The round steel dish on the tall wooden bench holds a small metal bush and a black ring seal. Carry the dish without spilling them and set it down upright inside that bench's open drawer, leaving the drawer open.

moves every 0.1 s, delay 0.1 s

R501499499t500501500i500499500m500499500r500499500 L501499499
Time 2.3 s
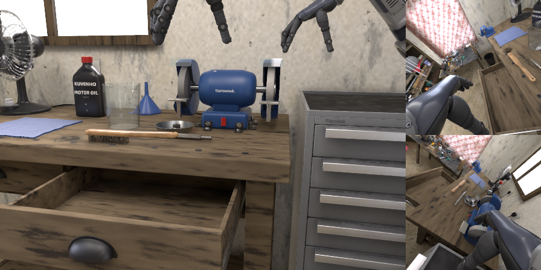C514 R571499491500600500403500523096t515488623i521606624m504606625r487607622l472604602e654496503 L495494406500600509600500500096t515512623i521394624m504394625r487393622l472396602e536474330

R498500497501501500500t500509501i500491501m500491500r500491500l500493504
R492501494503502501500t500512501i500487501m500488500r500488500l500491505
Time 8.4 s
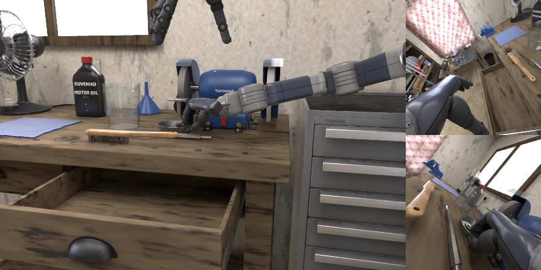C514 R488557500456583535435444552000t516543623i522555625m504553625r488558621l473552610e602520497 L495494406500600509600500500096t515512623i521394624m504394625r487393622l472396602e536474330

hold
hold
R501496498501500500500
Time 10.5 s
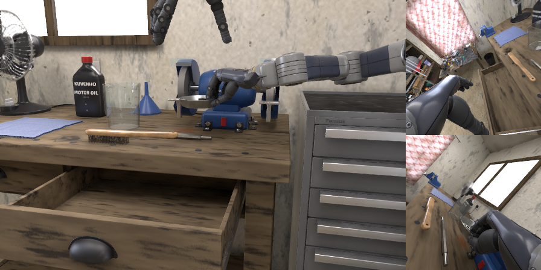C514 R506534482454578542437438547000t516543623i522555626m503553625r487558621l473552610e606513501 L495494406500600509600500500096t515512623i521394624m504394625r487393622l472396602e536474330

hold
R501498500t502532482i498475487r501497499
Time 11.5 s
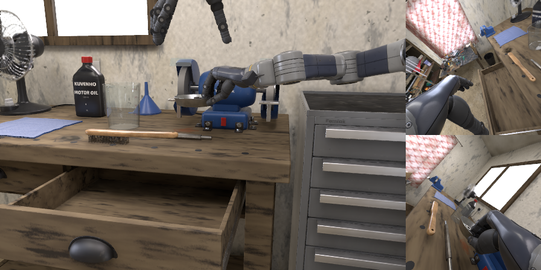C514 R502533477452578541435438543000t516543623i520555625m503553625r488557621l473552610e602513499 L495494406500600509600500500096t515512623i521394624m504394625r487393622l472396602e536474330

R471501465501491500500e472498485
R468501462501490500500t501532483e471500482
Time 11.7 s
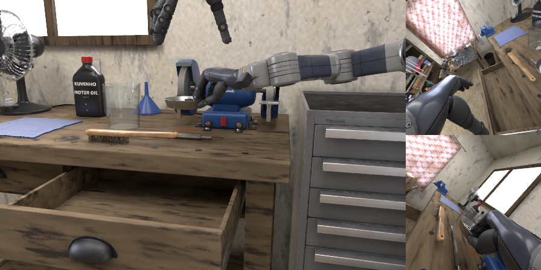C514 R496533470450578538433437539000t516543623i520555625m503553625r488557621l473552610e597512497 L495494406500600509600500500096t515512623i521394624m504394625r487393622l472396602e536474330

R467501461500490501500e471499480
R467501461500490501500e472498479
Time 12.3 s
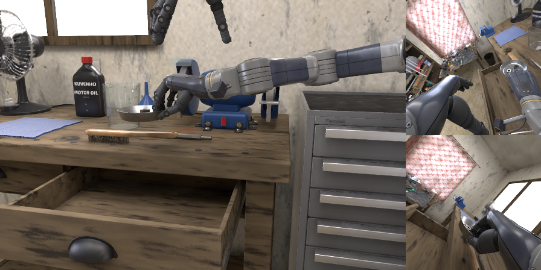C514 R473536445443577527426437524000t515543623i520555625m503553625r488557621l473552610e579512483 L495494406500600509600500500096t515512623i521394624m504394625r487393622l472396602e536474330

R474529476500494501500e484511475
R478535481500496500500e486512475
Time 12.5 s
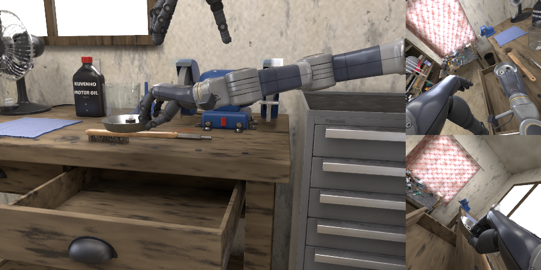C514 R466542439441577524425437520000t515543623i520555625m503553625r488557621l473552610e575514477 L495494406500600509600500500096t515512623i521394624m504394625r487393622l472396602e536474330

R480538484e488516473
R483541487500498501500e490519473
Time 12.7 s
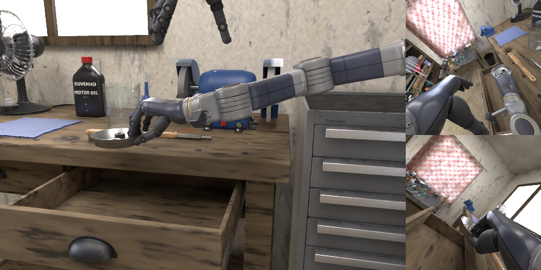C514 R461550435441578522424437519000t515543623i520555625m503553625r488557621l473552610e571516472 L495494406500600509600500500096t515512623i521394624m504394625r487393622l472396602e536474330

R487542490e493519474
R492543494500499500500e495518476
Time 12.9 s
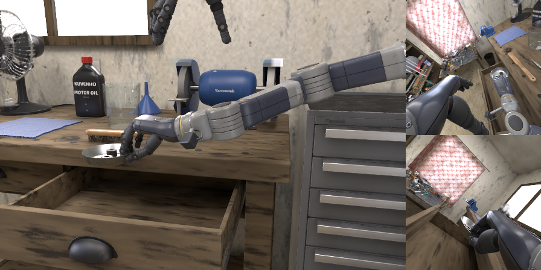C514 R457560432441577521424437517000t515543623i520555625m503553625r488557621l473552610e569520466 L494494406500600509600500500096t515512623i521394624m504394625r487393622l472396602e536474330

R497543497500500499500
R500542500499500498500t501531482i500474486m502488493r500499500
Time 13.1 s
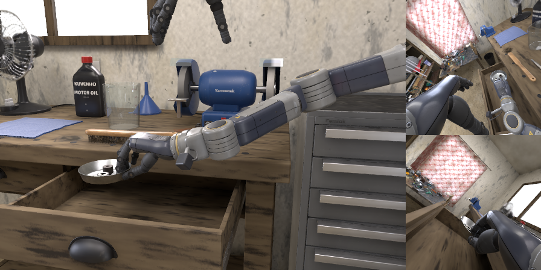C514 R455569431441578521424438517000t515543623i520555625m503553625r488557621l473552610e568524461 L494494406500600509600500500096t515512623i521394624m504394625r487393622l472396602e536474330

R501540500499500498500
R501534501499500496500
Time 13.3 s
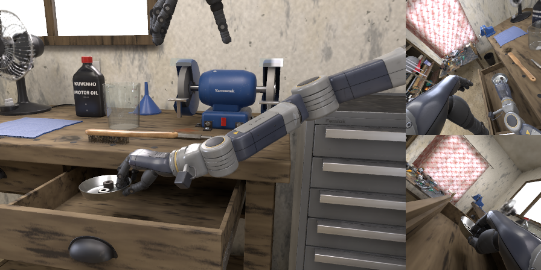C514 R455579431443579520423439518000t515543623i520555625m501552624r488557621l473552610e568528457 L495494406500600509600500500096t515512623i521394624m504394625r487393622l472396602e536474330

R501528500498500494500
R500521501498501493500
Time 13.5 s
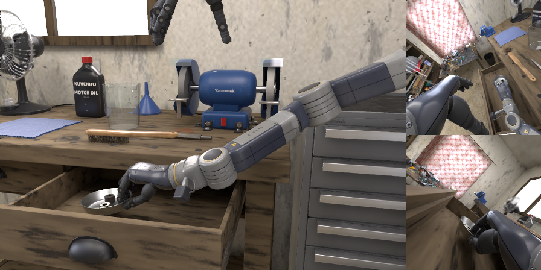C514 R455586431446582520420442518000t515543623i520555625m501552624r487557621l473552610e568531453 L494494406500600509600500500096t515512623i521394624m504394625r487393622l472396602e536474330

R501518500498501492500t501531483m504487492r500498499
R501514500497500493500
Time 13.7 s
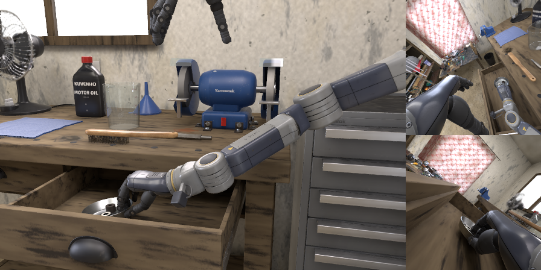C514 R455591431451585519417448520000t515543623i520555625m501552624r487557621l473552610e568532450 L494494406500600509600500500096t515512623i521394624m504394625r487393622l472396602e536474330

R501512500497500495500
R501508501498500496500m502489494r500499500
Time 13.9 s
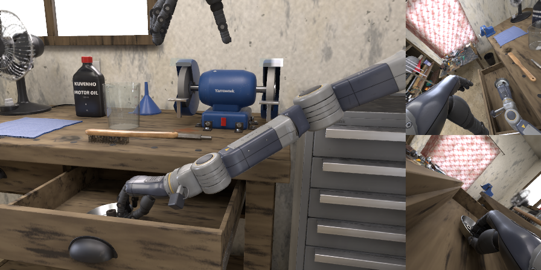C514 R455595431455588516415452521000t515542623i520555625m503552624r487556621l473552610e567532448 L494494406500600509600500500096t515512623i521394624m504394625r487393622l472396602e536474330

R501505501498500497500
R501502500
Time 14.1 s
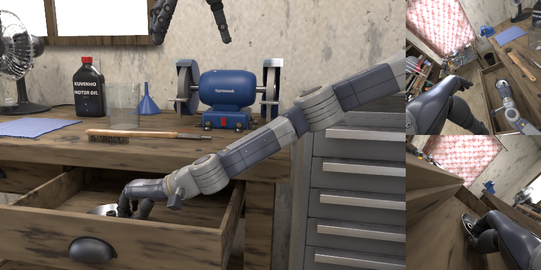C514 R455597431458589515413455522000t515542623i520554625m502552624r487556621l473552610e567533446 L495494406500600509600500500096t515512623i521394624m504394625r487393622l472396602e536474330

Rm503488493r500499500
hold
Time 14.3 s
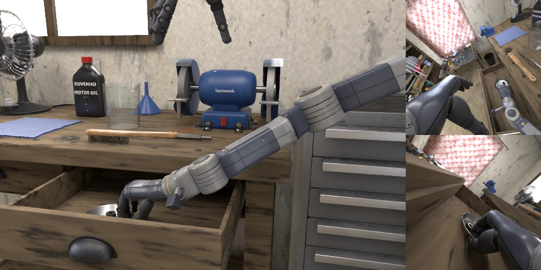C514 R455597431458590514413456522000t515542623i520554625m501552624r487556621l473552610e567533445 L495494406500600509600500500096t515512623i521394624m504394625r487393622l472396602e536474330

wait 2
Rt500525488i500481491m503490495
Rt500509497i500493498m501497499
Rt500499500i500501500m500501500r500501500l500501500
Rt500498500i501502500m499502500r500502500l500503500
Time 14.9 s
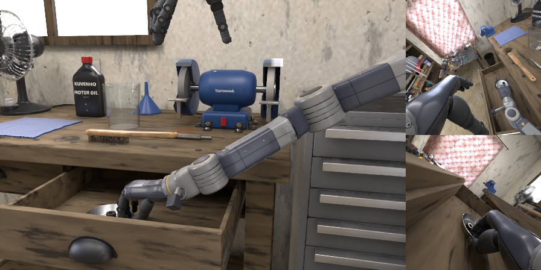C514 R455597431458590514413456522000t514541624i519555625m502552624r487556621l473552610e567533445 L495494406500600509600500500096t515512623i521394624m504394625r487393622l472396602e536474330

Rt500497500i500503500m499503500r500504500l500504500
Rt500497500i500504500m499504500r500505500l500505500
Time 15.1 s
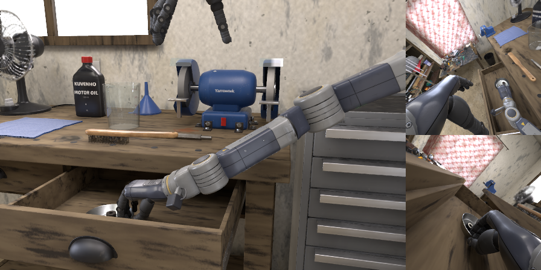C514 R455597431458590514413456522000t515540624i520557625m501554624r487557621l473553609e567533445 L495494406500600509600500500096t515512623i521394624m504394625r487393622l472396602e536474330

Rt500493500i500506500m500508500r500505500l500510500
Rt500493501i501504500m501507501l499509500
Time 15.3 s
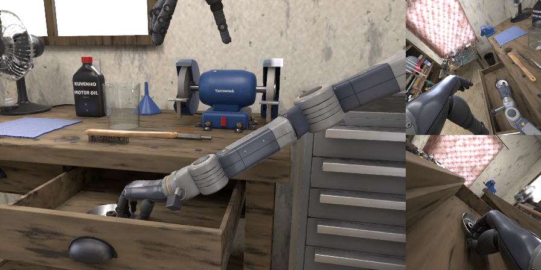C514 R455598431458590514413456522004t515538624i520559625m501556624r487560621l473556609e567533445 L494494406500600509600500500096t515512623i521394624m504394625r487393622l472396602e536474330

Rt500492501r501501500l500506500
Rt501493501m502502501
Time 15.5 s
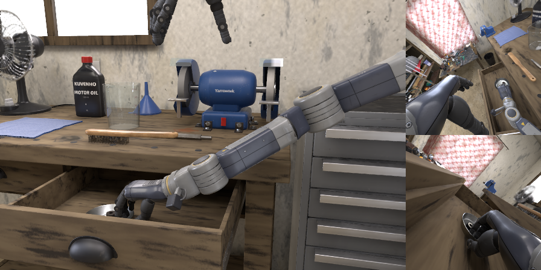C514 R455597431458590514413456522011t515535623i520562625m501561625r486563621l473563609e567533445 L495494406500600509600500500096t515512623i521394624m504394625r487393622l472396602e536474330

R502499500t501490501i501502500m502503500r501502500l500503500
R503495499t501490501
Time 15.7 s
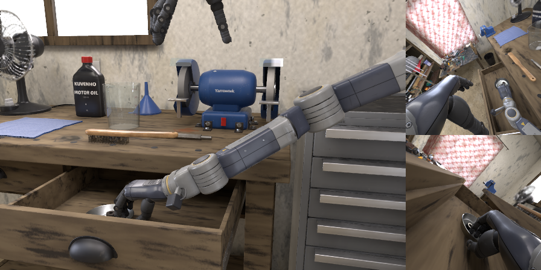C514 R455597431458590514413456522014t515534624i521562625m502562625r487563621l473564609e567533445 L495494406500600509600500500096t515512623i521394624m504394625r487393622l472396602e536474330

R504489499t500488501i500504500m501504500r500504500l500504500e499494509
R507478498t500483500i500511500m501511500r500511500l500511500
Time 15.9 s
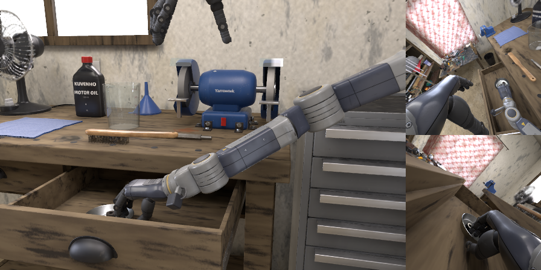C514 R455596431458590514413456522021t516529624i521564625m503564625r488565621l472567610e567532447 L495494406500600509600500500096t515512623i521394624m504394625r487393622l472396602e536474330

R510468498i500515500m500514500r500515500l500514500
R512460497500500503500t500493500m500511500l500511500
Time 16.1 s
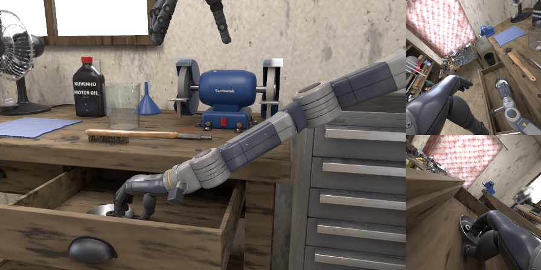C514 R456592431458590514413456522034t515520625i521568625m504569625r488569621l473571610e567531451 L494494406500600509600500500096t515512623i521394624m504394625r487393622l472396602e536474330

R513456496500500505500t500499500e505489525
R513454496500500505500e504488522
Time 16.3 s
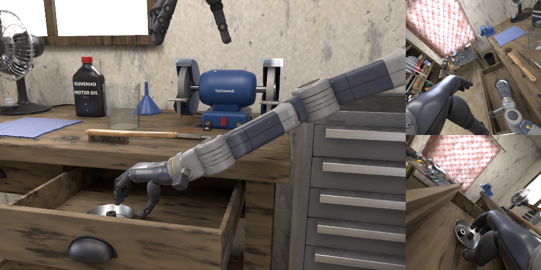C514 R458584430456589514414454522051t515513624i521578625m504578625r488579621l472581610e569529457 L495494406500600509600500500096t515512623i521394624m504394625r487393622l472396602e536474330

R513454496500500505500e503487519
R512458496500500505500e502488515
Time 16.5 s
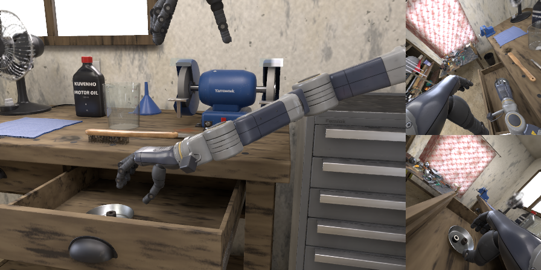C514 R461573429453587514416451522052t515513624i521580625m504580625r488580621l472582610e570526463 L495494406500600509600500500096t515512623i521394624m504394625r487393622l472396602e536474330

R510463496500500505500
R507473497
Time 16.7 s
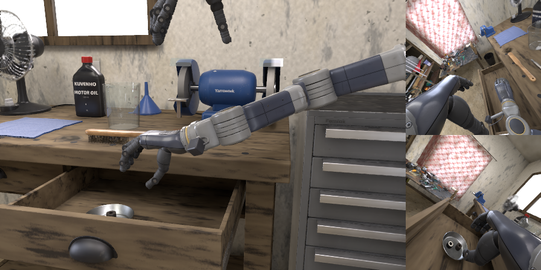C514 R463564428449585514418447522051t515514624i521580625m504580625r488580621l472582610e571523467 L495494406500600509600500500096t515512623i521394624m504394625r487393622l472396602e536474330

R505484498500500502500
hold
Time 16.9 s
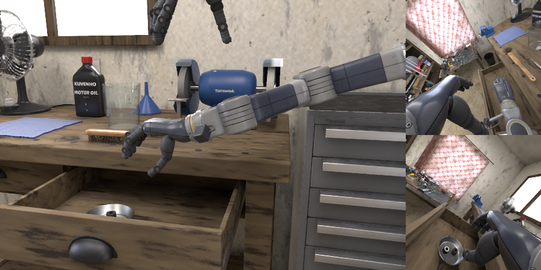C514 R465558427447584514419445522051t515514624i521580625m504580625r488580621l472582610e571522469 L495494406500600509600500500096t515512623i521394624m504394625r487393622l472396602e536474330

R501498500
hold
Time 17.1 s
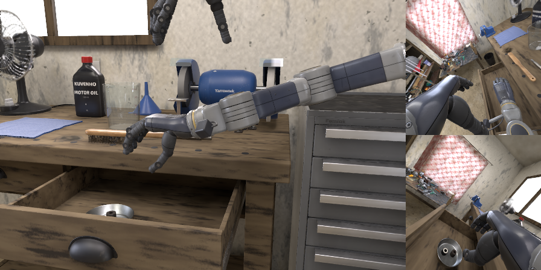C514 R465556427446583514420444522051t515514624i521580625m504580625r488580621l472582610e571522469 L495494406500600509600500500096t515512623i521394624m504394625r487393622l472396602e536474330

hold
hold
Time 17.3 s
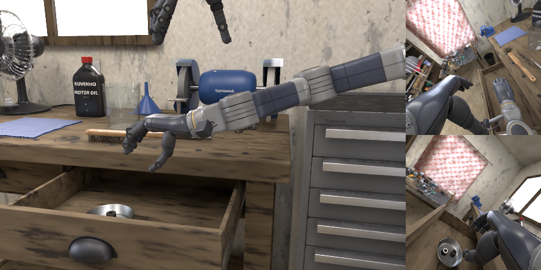C514 R465556427446583514420444522051t515514624i521580625m504580625r488580621l472582610e571522469 L494494406500600509600500500096t515512623i521394624m504394625r487393622l472396602e536474330

hold
hold
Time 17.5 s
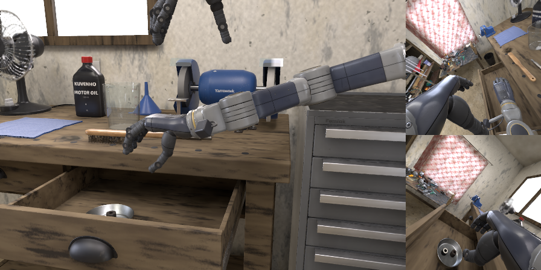C514 R465556427446583514420444522051t515514624i521580625m504580625r488580621l472582610e571522469 L495494406500600509600500500096t515512623i521394624m504394625r487393622l472396602e536474330

hold
hold
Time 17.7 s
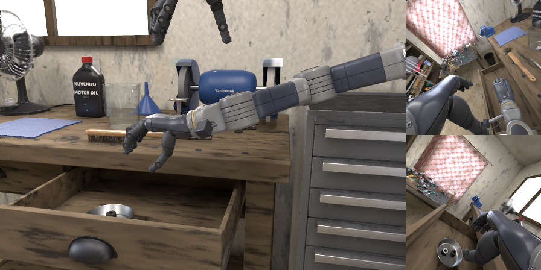C514 R465556427446583514420444522051t515514624i521580625m504580625r488580621l472582610e571522469 L495494406500600509600500500096t515512623i521394624m504394625r487393622l472396602e536474330

hold
hold
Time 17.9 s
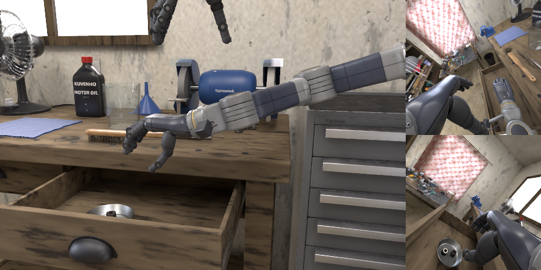C514 R465556427446583514420444522051t515514624i521580625m504580625r488580621l472582610e571522469 L495494406500600509600500500096t515512623i521394624m504394625r487393622l472396602e536474330

done
